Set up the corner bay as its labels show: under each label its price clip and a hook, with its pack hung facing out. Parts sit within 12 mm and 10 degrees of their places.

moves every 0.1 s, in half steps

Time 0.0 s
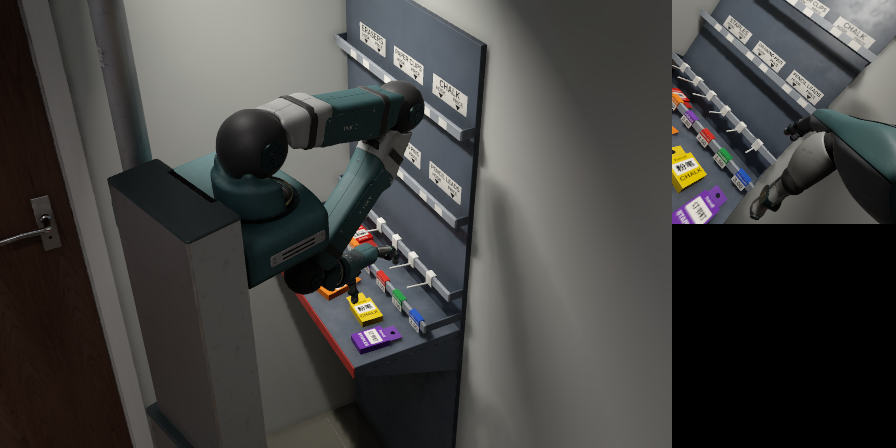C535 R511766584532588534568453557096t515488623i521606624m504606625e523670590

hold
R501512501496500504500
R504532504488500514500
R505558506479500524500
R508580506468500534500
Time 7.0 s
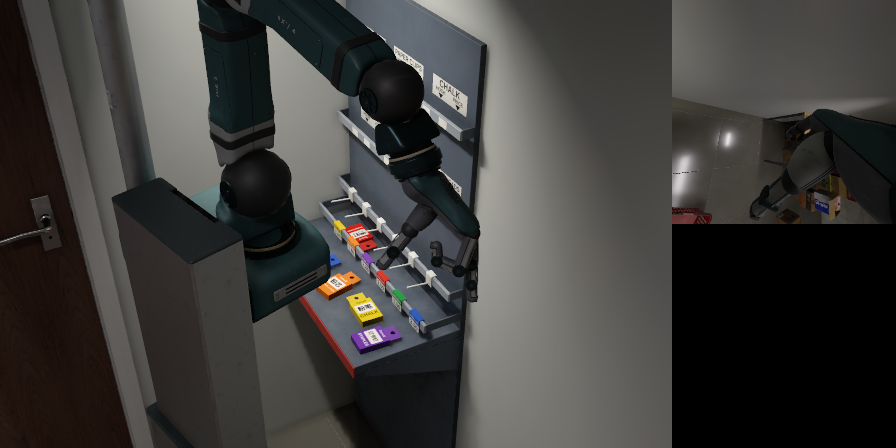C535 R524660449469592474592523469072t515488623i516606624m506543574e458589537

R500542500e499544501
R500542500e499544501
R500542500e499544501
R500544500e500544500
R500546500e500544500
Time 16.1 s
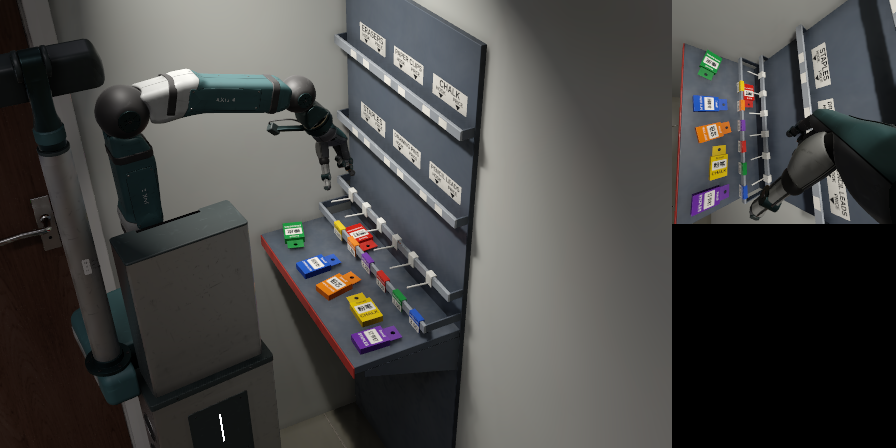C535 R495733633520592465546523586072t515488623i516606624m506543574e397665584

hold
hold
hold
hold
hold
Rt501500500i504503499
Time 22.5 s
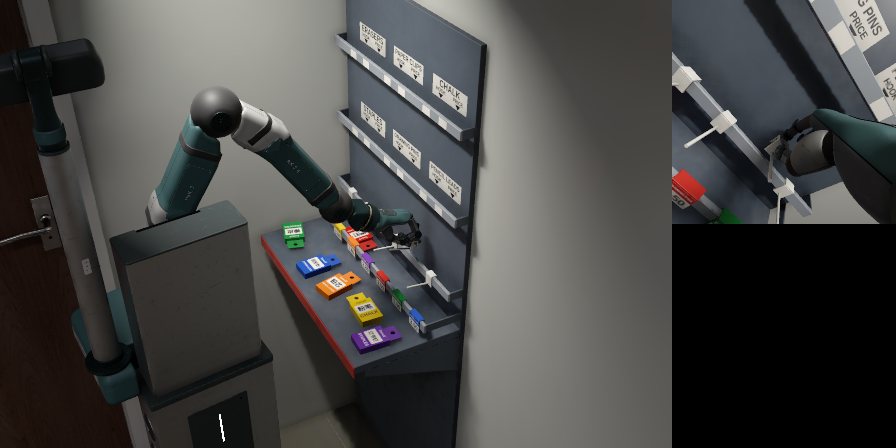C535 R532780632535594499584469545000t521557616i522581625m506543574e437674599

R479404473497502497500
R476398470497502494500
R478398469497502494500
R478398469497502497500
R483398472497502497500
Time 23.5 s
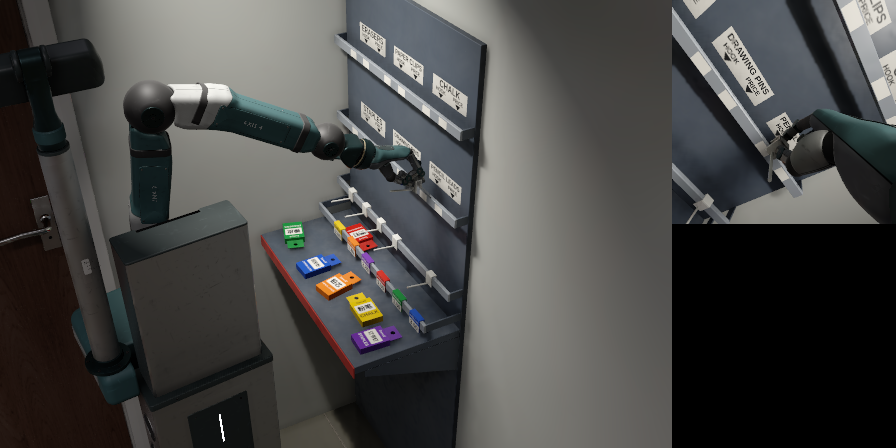C535 R534735624544590493580464547000t521557616i522581625m506543574e409665589

R510494505
hold
hold
R508510503500500497500
R517518507500500494500
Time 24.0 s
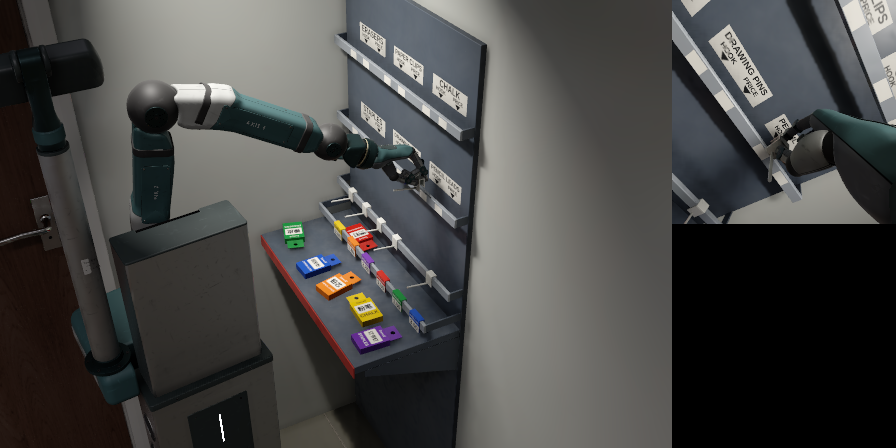C535 R535736625545589494580463547000t521557616i522581625m506543574e411665589

R519518507
R517512507
R511504506500500500500
R507504505
R501510501
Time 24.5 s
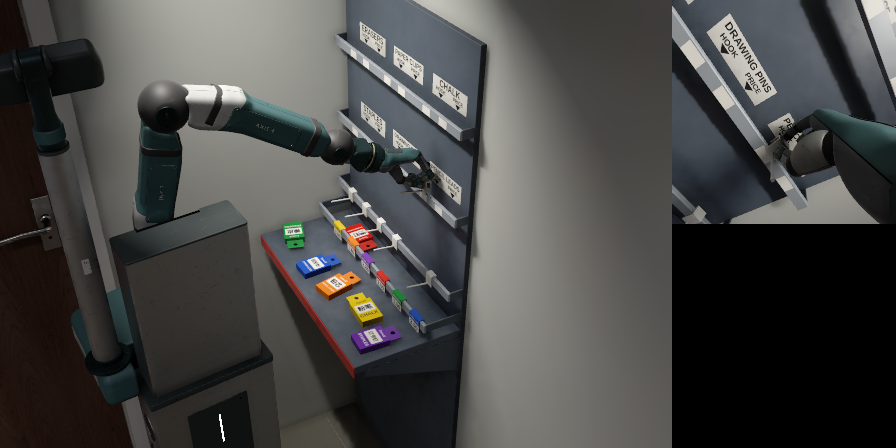C535 R538738626546588494579462548000t521557616i522581625m506543574e415666591

R500516500
R500522500
R500524500
R500522500
R500518500
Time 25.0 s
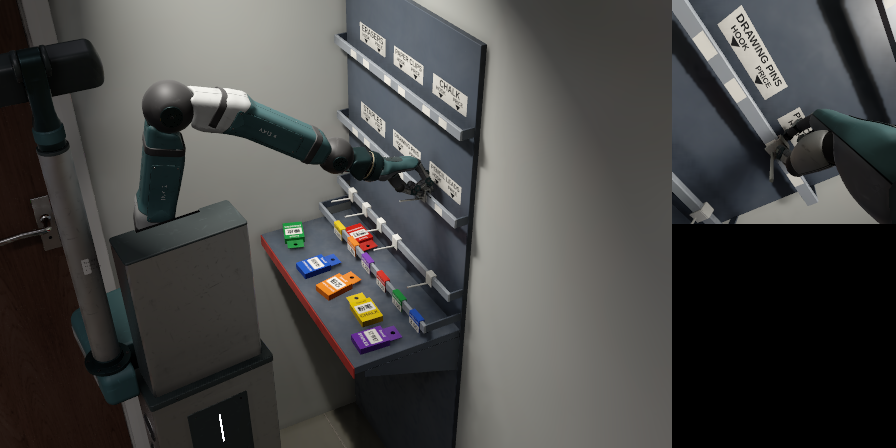C535 R538744626546588494579462548000t521557616i522581625m506543574e417666591

R500510500
hold
hold
Rt500501500i500507500
Rt500503499
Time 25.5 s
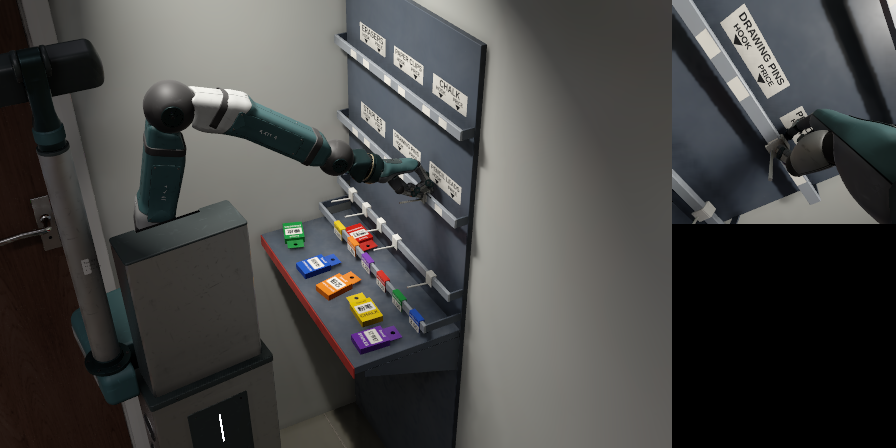C535 R538744626546588494579462548000t521557616i522584626m506543574e417667591

Rt500505499i500507500
Ri500506500
Ri500503500
Rt500502500i500501500
Rt499500500
Rt500499500
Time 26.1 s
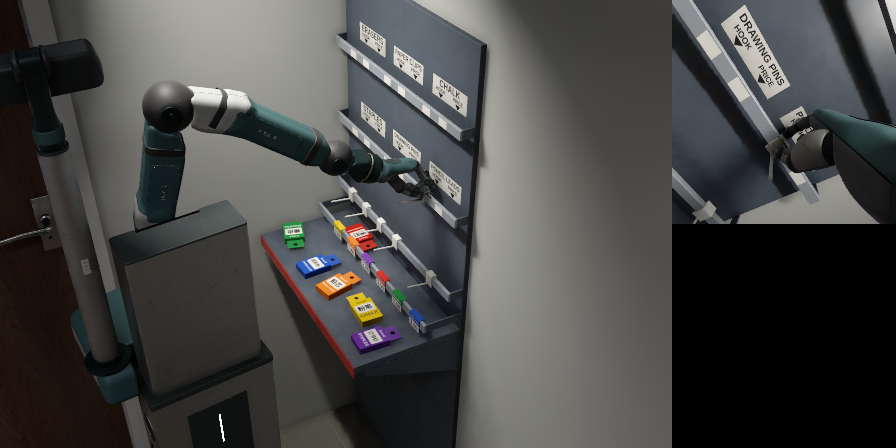C535 R538744626546588494579462548000t520558617i522590626m506543574e417666591

Rt500498499
Rt500496500
Rt500495501
Rt500498500
Rt500502499
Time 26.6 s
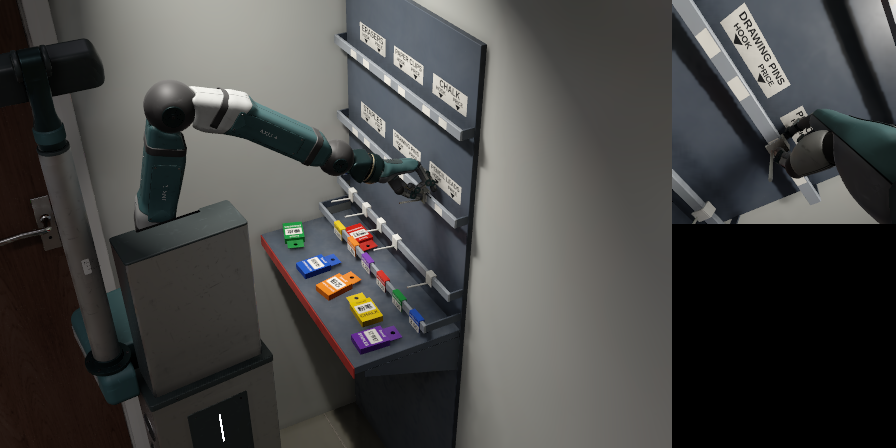C535 R538744626546588494579462548000t521553617i522590626m506543574e418667591

R496500498t500504499
R493496495
R495486497
R496476498t500501500
R485472498i499500500
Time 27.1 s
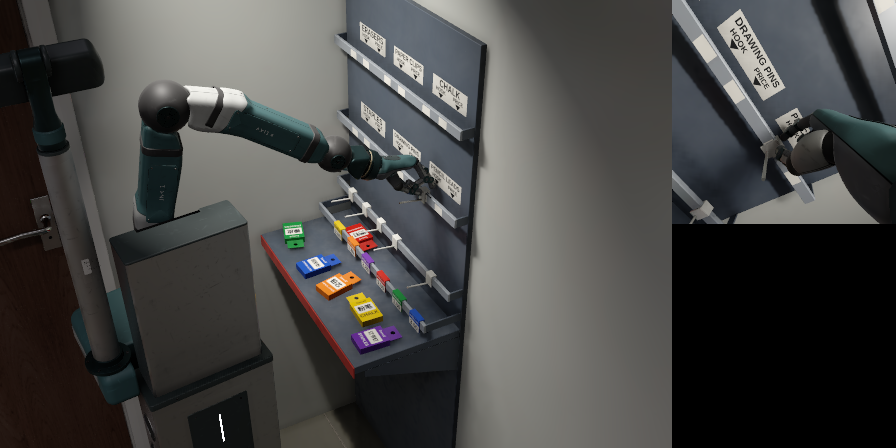C535 R537741626546588494579462548000t521557616i522590626m506543574e415666591

R465474494
R435490491500498497500
R416510490502496496500
R420544491500496497500
R438572494497496500500
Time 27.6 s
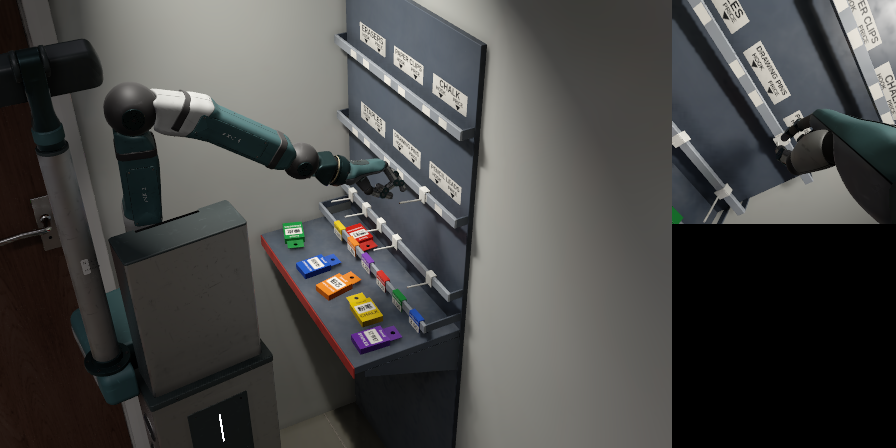C535 R519745624549587495577460549000t521557617i521590626m506543574e401665587

R463594495
R483600496497498503500
R508598490494500505500
R533592486493502504500
R558580480493504504500
